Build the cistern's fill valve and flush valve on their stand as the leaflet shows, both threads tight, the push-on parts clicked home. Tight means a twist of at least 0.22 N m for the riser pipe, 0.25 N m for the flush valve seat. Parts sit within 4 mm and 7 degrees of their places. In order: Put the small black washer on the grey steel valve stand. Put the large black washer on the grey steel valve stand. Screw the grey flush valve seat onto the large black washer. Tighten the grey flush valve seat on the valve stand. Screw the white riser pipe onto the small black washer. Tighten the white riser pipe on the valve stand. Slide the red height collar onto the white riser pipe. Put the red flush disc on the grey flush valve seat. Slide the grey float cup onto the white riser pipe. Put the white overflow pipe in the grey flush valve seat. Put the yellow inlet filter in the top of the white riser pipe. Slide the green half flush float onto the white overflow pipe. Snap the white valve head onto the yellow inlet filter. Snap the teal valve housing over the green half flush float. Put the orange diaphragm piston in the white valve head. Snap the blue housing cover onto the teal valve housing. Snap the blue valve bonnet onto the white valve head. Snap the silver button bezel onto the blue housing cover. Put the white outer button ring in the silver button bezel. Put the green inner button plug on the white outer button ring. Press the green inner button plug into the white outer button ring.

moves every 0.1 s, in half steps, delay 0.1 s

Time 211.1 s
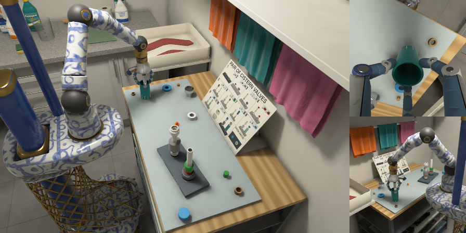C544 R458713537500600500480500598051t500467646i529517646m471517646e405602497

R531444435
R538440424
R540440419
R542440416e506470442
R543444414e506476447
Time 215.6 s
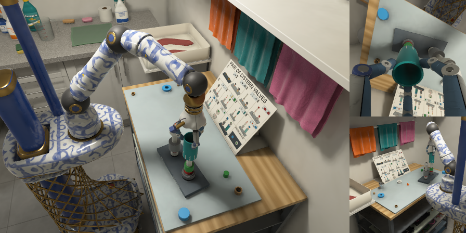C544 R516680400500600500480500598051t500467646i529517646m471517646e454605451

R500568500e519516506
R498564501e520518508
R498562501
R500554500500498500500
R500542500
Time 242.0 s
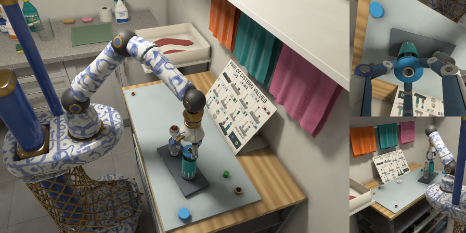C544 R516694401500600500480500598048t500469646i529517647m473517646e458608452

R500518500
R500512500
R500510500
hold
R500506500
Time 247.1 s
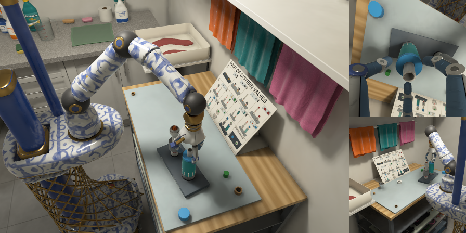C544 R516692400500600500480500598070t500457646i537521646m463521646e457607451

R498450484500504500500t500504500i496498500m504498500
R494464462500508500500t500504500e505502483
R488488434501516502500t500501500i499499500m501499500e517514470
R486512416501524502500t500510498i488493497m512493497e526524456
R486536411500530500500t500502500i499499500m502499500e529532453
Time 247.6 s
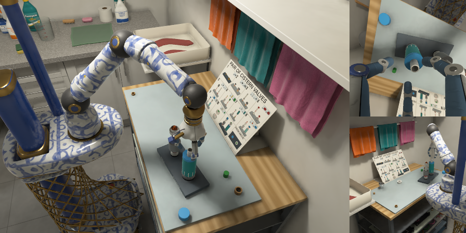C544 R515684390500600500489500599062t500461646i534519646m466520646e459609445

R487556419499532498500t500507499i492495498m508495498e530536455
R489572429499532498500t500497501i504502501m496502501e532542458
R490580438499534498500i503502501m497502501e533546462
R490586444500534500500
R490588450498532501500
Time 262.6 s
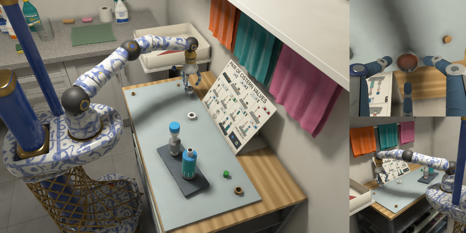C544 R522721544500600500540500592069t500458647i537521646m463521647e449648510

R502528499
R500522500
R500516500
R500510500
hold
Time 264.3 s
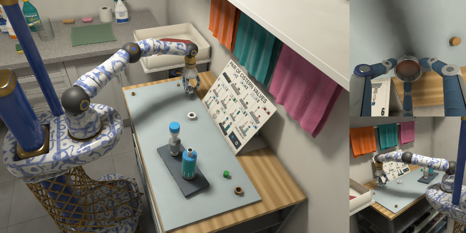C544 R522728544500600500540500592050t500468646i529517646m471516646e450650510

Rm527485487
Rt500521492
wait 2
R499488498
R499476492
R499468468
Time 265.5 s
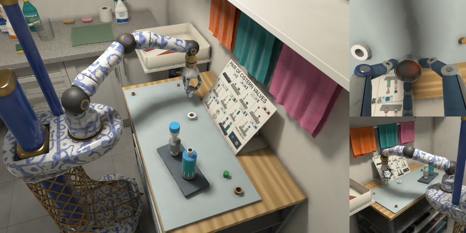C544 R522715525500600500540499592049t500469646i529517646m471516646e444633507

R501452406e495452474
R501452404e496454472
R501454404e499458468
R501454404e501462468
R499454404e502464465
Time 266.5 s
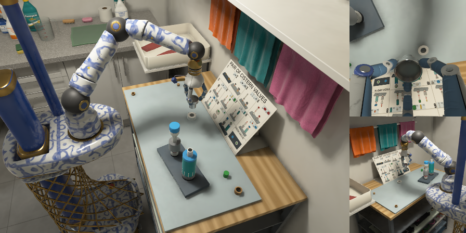C544 R522690473500600500540499592049t500469646i529517646m471516646e444611488

R500462402e514484458
R500464402e516486458
R500464402e518488457
R500466402e522492456
R499470400501500502500e523494453
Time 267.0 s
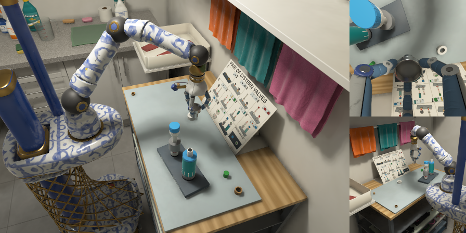C544 R522680445500600500540500592049t500469646i529517646m471516646e449607476

R499474398t500520492m528486487e526498450
R500478397e526502450
R501482399e527506447
R500488402e527510447
R499494406e525512448
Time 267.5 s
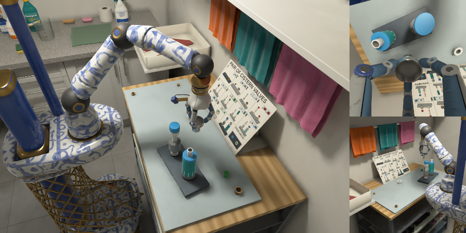C544 R522673417500600501540499592049t500469646i529517646m472517646e456608461

R501498427e521512458
R500502449
R500502470
R500502483
R499502492
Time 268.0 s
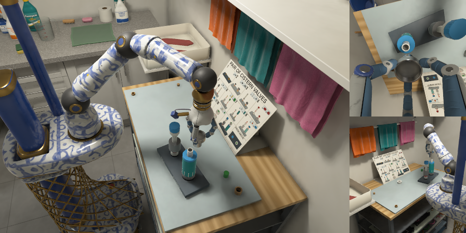C544 R522673402500600501540499592049t500469646i529517646m472517646e460611453

hold
hold
hold
R489500500
R478504498
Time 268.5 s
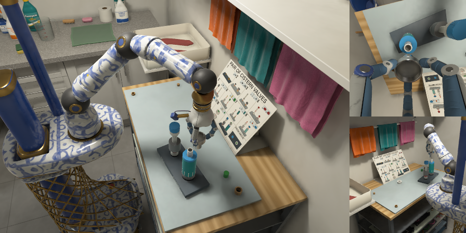C544 R522674401500600500540500592049t500469646i529517646m472517646e459610453

R473508497
R473510495
R480510497
R489510498
R496512500
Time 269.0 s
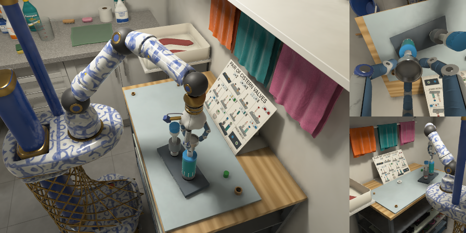C544 R516677400500600500540499592049t500469646i529517646m472517646e456607455

R500514500
R500514500
R500512500
R500506500i472486487m527485487
hold
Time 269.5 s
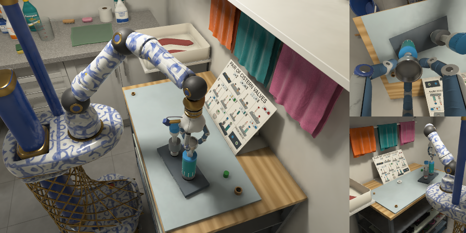C544 R516680400500600500540500592049t500469646i529517646m472517646e457608455

hold
R500504500t500524490i468482483m532483483
R500510500t500533483i458476471m542477471e505506507
R500516500t500534482i457475469m543476469
R500520500i457475468m544476468
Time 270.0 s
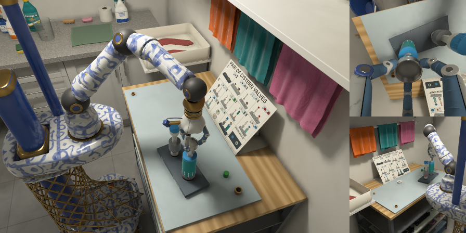C544 R516682400500600500540500592048t500470646i528517646m472516646e458609456

R500518500t500534482
R499514498499500498500
R500512500
R498512501
R500514500
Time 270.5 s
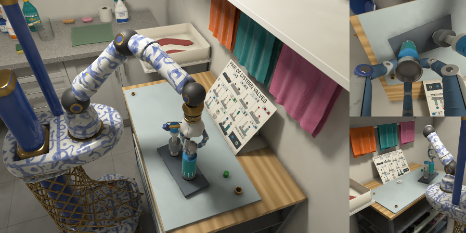C544 R516686400501600500540500592048t500470645i529517646m472517646e458609456

R500516500
R500522500
R501526502t500534481i458475470m542475470
R501530502
R503532501
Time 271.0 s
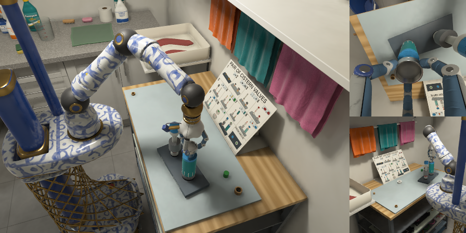C544 R515687400502600500540499592048t500470645i528516645m472516645e458609456

hold
R503530501
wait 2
R501518502
R501506502
R502500499
R500496500
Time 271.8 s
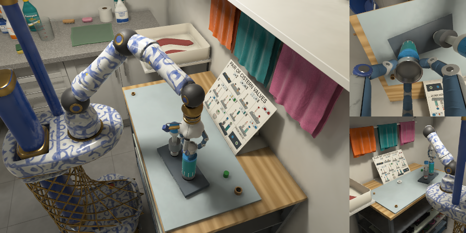C544 R516687400501600500540500592048t500470645i529516645m472516645e458609456

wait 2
Rt500527488i465481481m534480481
Rt500510497i487493496m513493496
Rt500499500i500500501m500500501
R500498500t500499500i501500500m499500500
Rt500499499i501500499m499500499
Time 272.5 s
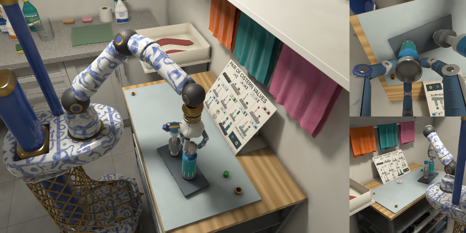C544 R516686400501600500540499592053t500467645i531517646m469517646e458609456

Rt500499499i501501499m499501499
Rt500498500i502501500m498501500
Rt500498500i502501500m498501500
hold
Rt500497501i501501500m498501500
Rt500497501
Ri501501501m499501501
Rt500498501m499501501
R500496500t500496501i503502501m497502501e503506503
R500480500i502502500e499500503
R501462504t500501500i499500500m501499500e494492500
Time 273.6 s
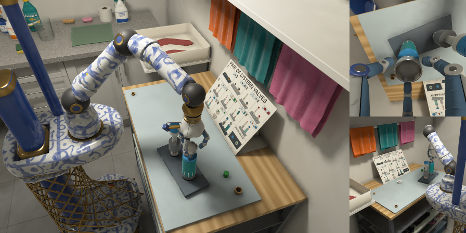C544 R516686400501600500540499592065t500460647i535520647m465520647e458609456

R503456518t500506499i493496498m507496498
R503462537t500502500i498499500m502499500
R505470566
R508482591
R510496603e475494552
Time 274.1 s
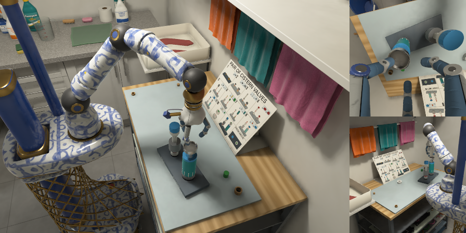C544 R517676411501600500540500592060t500462647i533519647m467519647e452605463

R508510603e479502553
R510522601e482504549
R508528597e485506546
R508536597e489510545
R509544595e491516544
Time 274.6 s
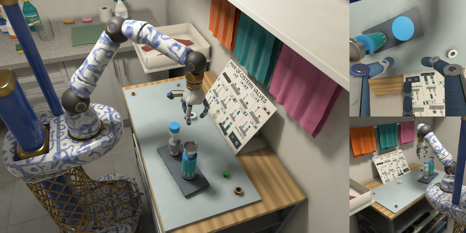C544 R519680439501600500540500592061t500461647i533519647m467519647e447606477

R508550591e494520543
R507554587e496524542
R508558585
R509560582
R508564578
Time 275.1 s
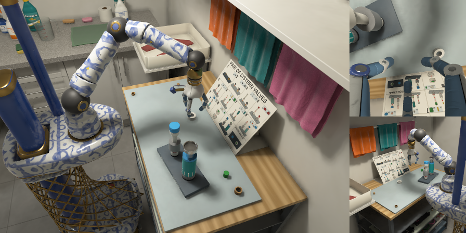C544 R521695464500600500540500592061t500461647i533519647m467519647e446613488

R505568577
R506572574e506542540
R507574572e508548540
R506572568
R505568560
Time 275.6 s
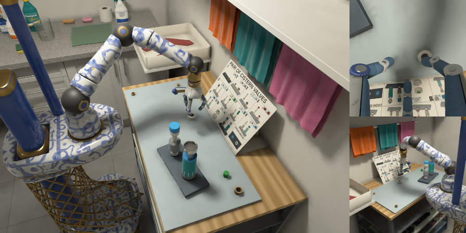C544 R523715485500600500540500592061t500461647i533519647m467519647e448625498

R502554546
R503538531
R501522519
R502512512
hold
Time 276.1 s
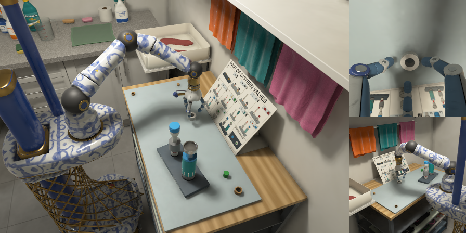C544 R524727495500600500540500592061t500461647i533519647m467519647e450631502

R500500500
hold
R500500500
R500502500
R500514500
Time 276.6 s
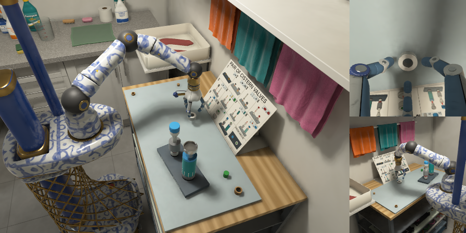C544 R524727495500600500540500592061t500461647i533519647m467519647e450631502

R500526500
R500530500e505520507
R500526500
R498518501
R499512498
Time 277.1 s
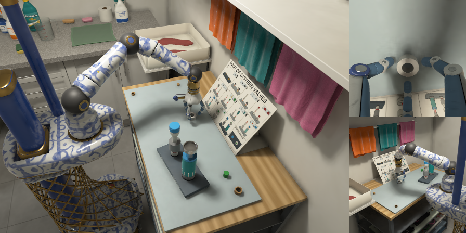C544 R524734495500600500540500592061t500461647i533519647m467519647e451635503

hold
hold
Rt500503500i497498500m503498500
Rt500505500i496497500m505497500
Rt500505500i495497500
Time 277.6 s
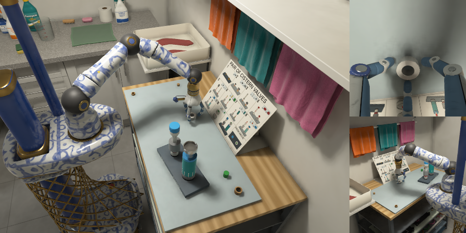C544 R524735495500600500540500592056t500464647i531518647m469518647e452636503

Rt500505500i495497500m505497500
Rt500505500i495498500m505497500
Rt500505500i495497500m505497500
Rt500505500i495497500m505497500
Rt500501500i499499500m502499500
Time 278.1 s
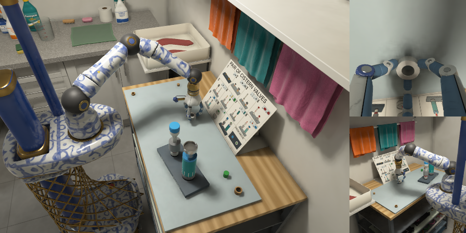C544 R524735495500600500540500592042t500471647i525515647m475514647e452636503

Rt500505498i493496497m508496497
Rt500510496i487492494m514492494
Rt500514495i483490492m518490492
Ri483491493m517490492
R500500500i484492493
hold
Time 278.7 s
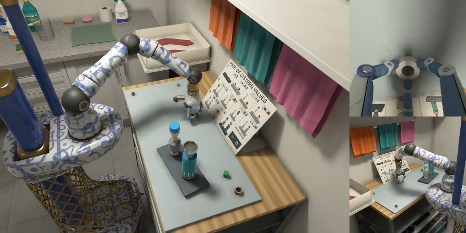C544 R524735495500600500540500592040t500472646i524513646m476514646e452636503

hold
R499486498
R500472494
R499456481
R499444464
R500432447e492460479
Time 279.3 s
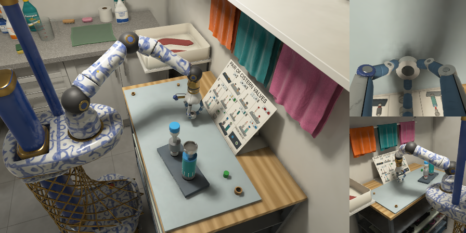C544 R524728492500600500540500592040t500472646i524513646m476514646e450630500

R500424436e493458475
R500424432i483493493e495458470
R501426429
R501428427
R501428427
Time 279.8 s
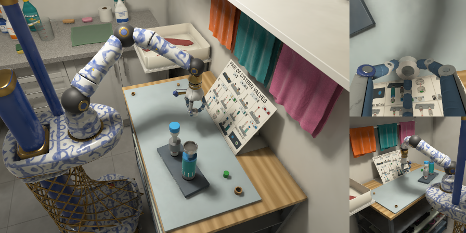C544 R524707474501600501540499592040t500472646i524514646m476514646e449618491

R500432425
R501434421e504478464
R501436421
R500440419
R500444415498500501500
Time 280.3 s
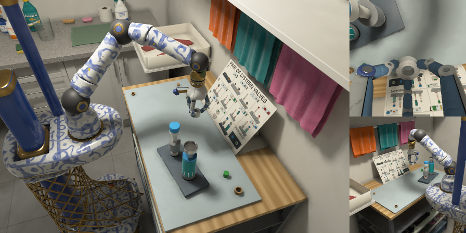C544 R524689453501600501540499592040t500472646i524514646m476514646e449610480

R500448413
R501452410e518494457
R499460406e524500455
R501470404e526502450
R500478402e527506447
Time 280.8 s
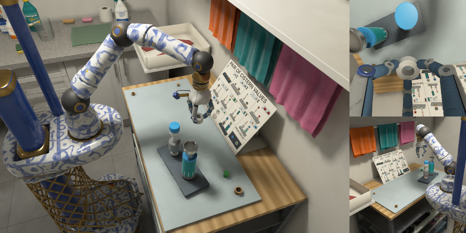C544 R524676428500600500540500592040t500472646i524514646m476514646e454609467

R501488404e527510447
R500498413e528514449
R500504432500500500500e521512460
R500508453
R500506472
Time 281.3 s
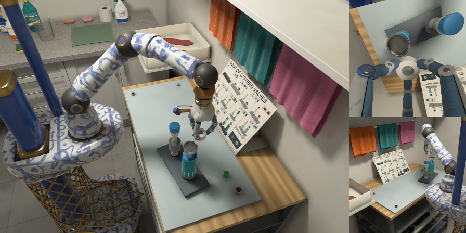C544 R524674405500600500540500592040t500472646i524514646m476514646e461612454

R500504483
hold
hold
hold
hold
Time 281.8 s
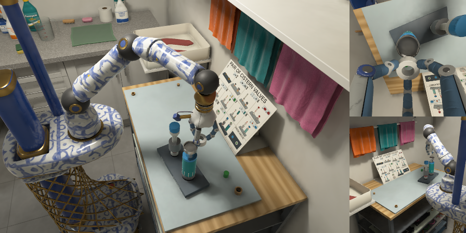C544 R524675402500600500540500592040t500472646i524514646m476514646e461612453

R484502497
R471504496
R464506496
R466508495
R475510496
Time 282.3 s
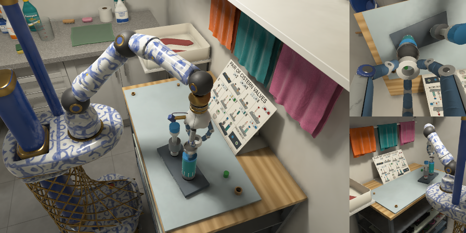C544 R518676401501600500540500592040t500472646i524514646m476514646e457608455

R486512497
R494512500i483494493m516490492
R498512501
R500514500
R500512500
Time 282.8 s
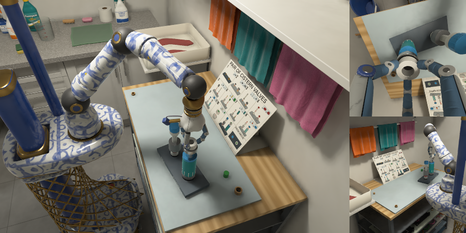C544 R515680400500600500540500592040t500473646i523515646m475514646e457608456

R500508500i485492494
hold
hold
hold
R500500500
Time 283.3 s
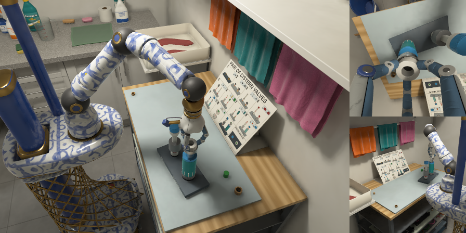C544 R515681400501600500540499592039t500472647i523514645m475513646e457608456

R502496499
R502494499t500513495i486493495m518492493
R501494497
R499498498
R499504498
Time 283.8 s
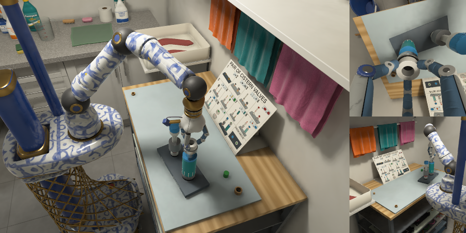C544 R516680400500600500540500592040t500473646i524514646m476514646e457608455

R500506500e507508506
R500508500i484492493m517490493e507508506
Re503504501
hold
hold
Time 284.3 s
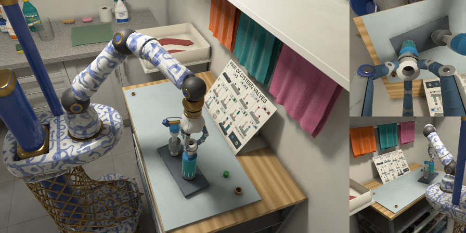C544 R515680400501600500540500592039t500473646i524515646m476515646e457608456

hold
R500500500
R501496502
R501494502
hold
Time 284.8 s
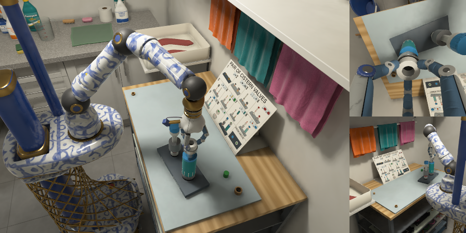C544 R516680400500600500540500592040t500473646i524515646m476515646e457608456

R498500501
R500504500
R500506500
R500508500
R500506500
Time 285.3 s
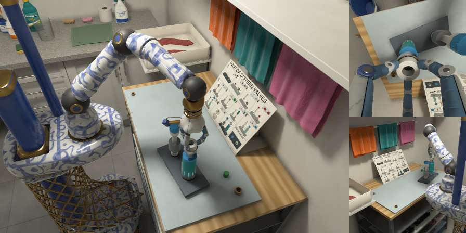C544 R515681400500600500540500592040t500473646i524515646m476515646e457608456

hold
hold
R500504500
R500508500t500509497i487494495m513492495
Rt500503499i496498499m504497499
Rt500499500i501500500m500501500
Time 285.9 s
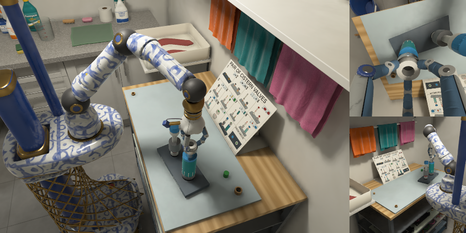C544 R516682400500600500540500592040t500473646i524515646m475514646e457609456

Rt500499500i501501500m499501500
Rt500498500i501501500m499501500
Rt500498500i502501500m498501500
Rt500495500i505502500m496502500
Rt500495500
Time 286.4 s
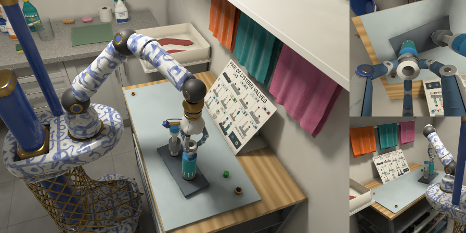C544 R516682400500600500540500592046t500470646i527516647m473516647e457609456

hold
Rt500498500
Rm499500500
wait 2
R500482500t500497500i502501500m498501500
R503464503t500502500i497498500m502498500
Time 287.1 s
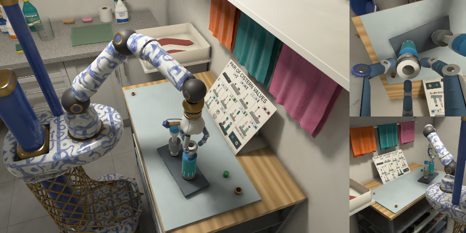C544 R516681400500600500540500592056t500464646i531518647m469518647e457608456

R523454511t500505500i496497500m504497500
R546456519t500510500
R565478527t500504500i495498500m505498500
R571504529t500504500i495498500m505498500e543544490
R558522523500500500500t500501500i498499500m502499500
